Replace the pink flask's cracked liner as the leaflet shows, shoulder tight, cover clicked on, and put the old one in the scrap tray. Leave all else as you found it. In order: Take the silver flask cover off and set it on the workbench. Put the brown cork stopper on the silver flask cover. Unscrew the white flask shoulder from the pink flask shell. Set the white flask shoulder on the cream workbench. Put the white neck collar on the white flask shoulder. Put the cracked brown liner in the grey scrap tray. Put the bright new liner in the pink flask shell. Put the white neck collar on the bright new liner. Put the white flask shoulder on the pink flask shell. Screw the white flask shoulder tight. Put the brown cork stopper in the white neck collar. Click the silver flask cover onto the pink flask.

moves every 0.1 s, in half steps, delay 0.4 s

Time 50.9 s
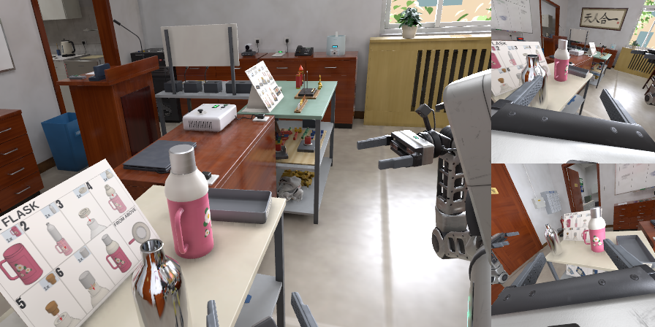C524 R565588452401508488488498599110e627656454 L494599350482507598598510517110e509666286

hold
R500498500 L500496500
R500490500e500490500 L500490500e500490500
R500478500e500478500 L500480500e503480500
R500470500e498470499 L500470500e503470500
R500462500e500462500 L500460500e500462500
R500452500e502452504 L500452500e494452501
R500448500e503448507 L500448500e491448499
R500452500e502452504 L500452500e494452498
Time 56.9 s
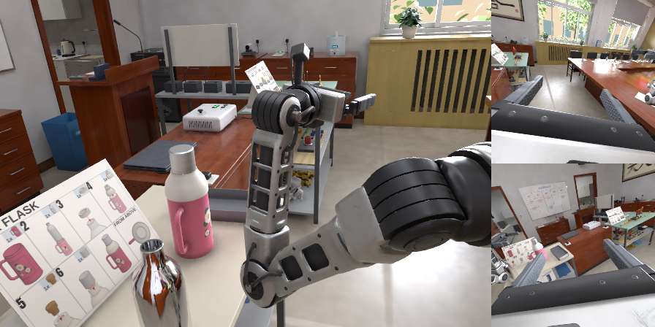C524 R669534435431508572572498570110e707602387 L544544430568507573573510432110e502612379

B537500500
B547500500
B555500500
R499500502 B560500500
B561500500
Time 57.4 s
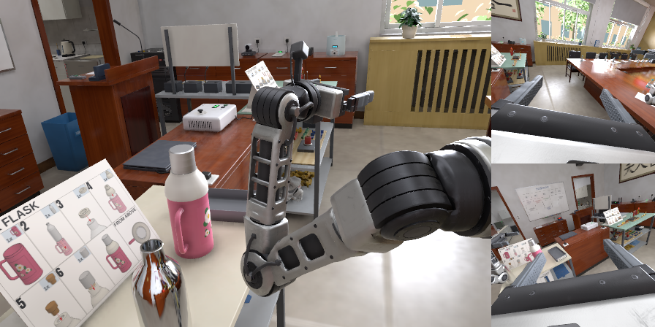C524 R668534444431507572572498569110e706602396 L544544439568507573572510432110e501612389

B560500500
B556500500
B548500500
B538500500
B527500500
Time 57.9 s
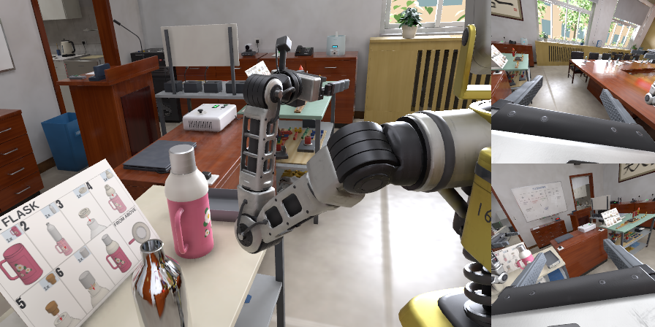C524 R664534477431508572572498569110e703602428 L540545472568507573572510432110e497612421

B514500500
B504500502
L499498494 B501500507
B502500515
B504500524
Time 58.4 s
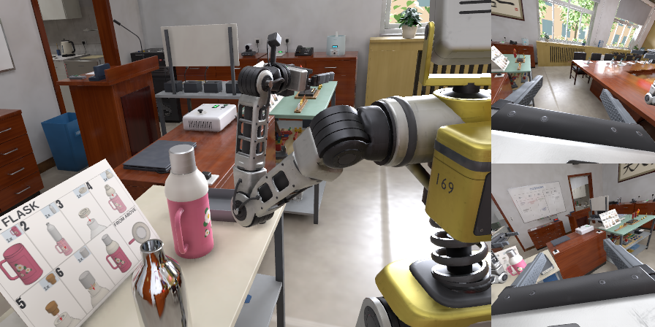C524 R662534496431508572572498569110e701602447 L538545491568507573572510432110e495612440

B506500533
B508500540
R499500502 B509500547
B510501554
R497500500 L498500499 B510501560
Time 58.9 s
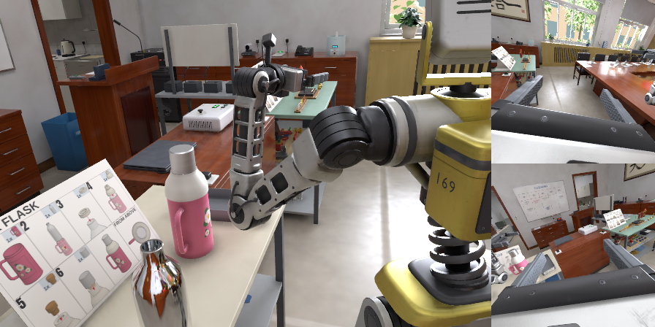C524 R655534501426508567567498574110e697602456 L531544488563507578577510437110e492612434

B511501565
B512500569
L500500500 B513501573
B513501576
B514501579
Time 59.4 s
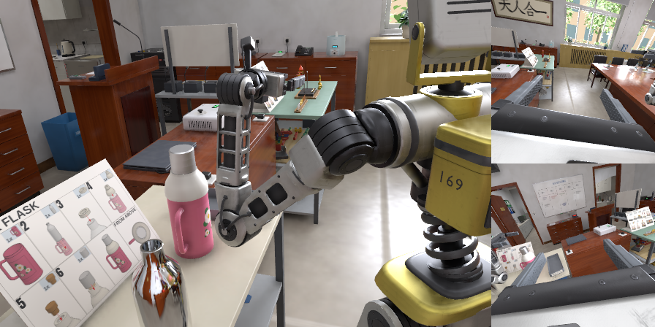C524 R630534518414508550550498587110e681602482 L512544478545507589589510455110e486612417

B514501580
B514501581
B514501580
B514501579
B513501577
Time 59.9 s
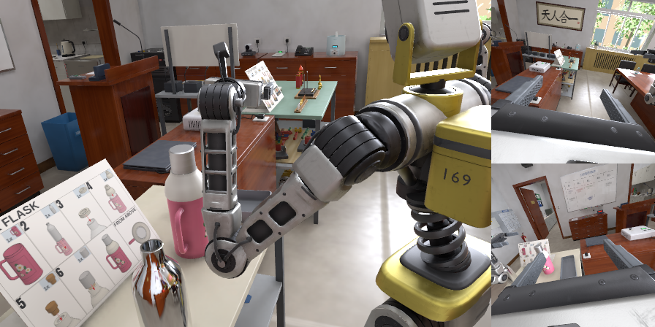C524 R592534531403508522522498598110e651602512 L491544458516507598598510483110e484612393

B512501574
B512501570
B512501566
B511500560
B509500554
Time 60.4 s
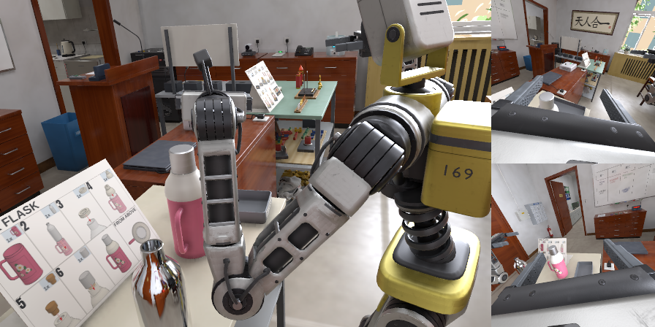C524 R551534532401508492492498600110e613602532 L476545433486507599599510513110e489612368

B508500548
B507501541
R502500501 L499500502 B506501533
B504500526
B503500518
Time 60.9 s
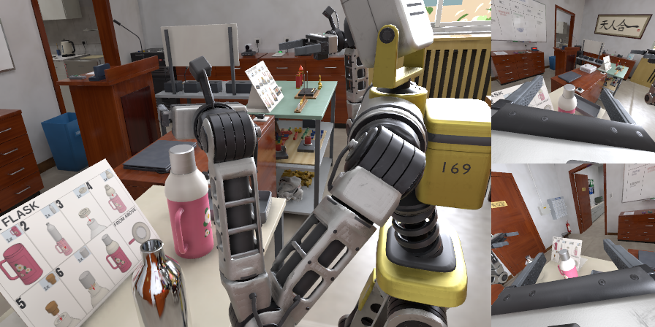C524 R521534525405508470470498595110e582602539 L471544411465507593593510535110e498612351

R503500502 L500500503 B502500509
hold
R500500500
hold
hold
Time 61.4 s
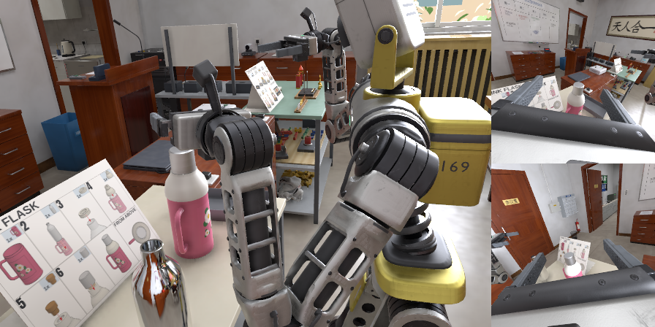C524 R510534521408508462462498592110e570602539 L470545403456507590590510543110e502612345

hold
R482516484501502491500 L494520515494500495500
R462534467501502481500 L488542533487498488500
R444546454503504472500 L481562546479496482500
R436556446502506467493 L478576554475498480482
R431560442503508465500 L477584555475498480500e497502510
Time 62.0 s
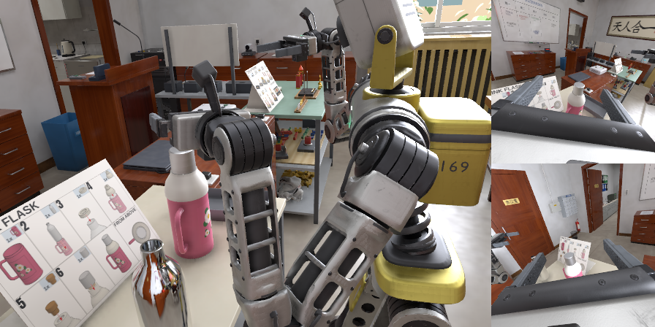C524 R510534520408508462462498592110e570601540 L470545404457508590590510543110e502612345

R432558443505508466491 L478586554474496481467e494502515
R442552450506508472500 L481576546477496484500e495502514
R452546460504510478500e471440519 L486566537481498486500e498502513
R455542463502508480493e427484499 L486562532482498487480
R446546456503510475500e384504483 L483572537482496487500
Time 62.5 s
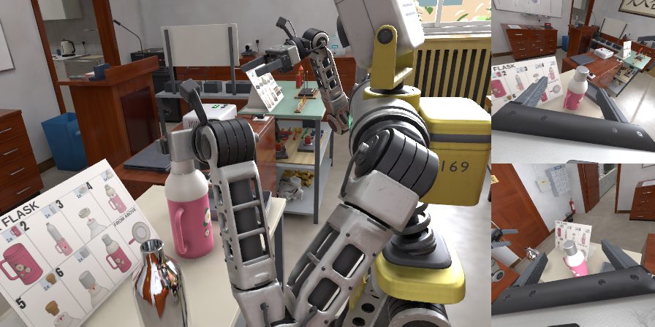C524 R493549506412536468467505594096e574587548 L464564417458533584590503543078e501612346

R434556447507512470500e366502467 L481588543479496485482
R431560442510514470500 L481596543478496486500
R432560443510516470500 L481596540478496489500
R434560447510518470500 L482596539478496489500
R436560451510518473500 L480596538478496489500
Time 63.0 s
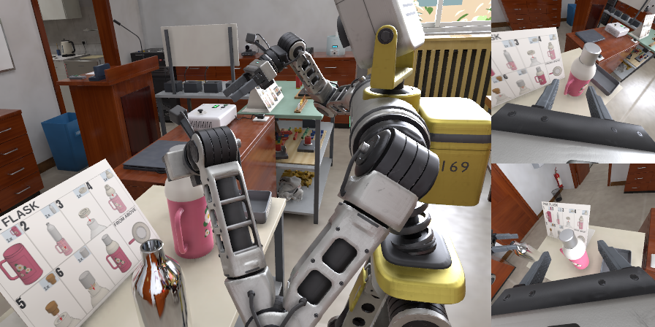C524 R479562494421557478478508597090e551580546 L459585428462554575589498546039e501614351

R450548464508514479500 L481594536481496491500
R466534478505508486500e465492470 L484590533483496493500e508514530
R483520490502506494500e485486489 L487570525486496495500
R491510496500504497500e494486498 L491544519491498499500
Re499492502 L495524511
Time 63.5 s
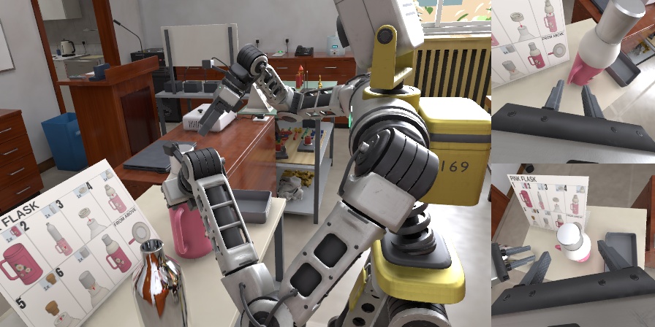C524 R461579479438578496495502600090e525578529 L453612439467573560587498550034e501616358

R498502499500500500500 L496512505498500499500
L499506502
hold
hold
hold
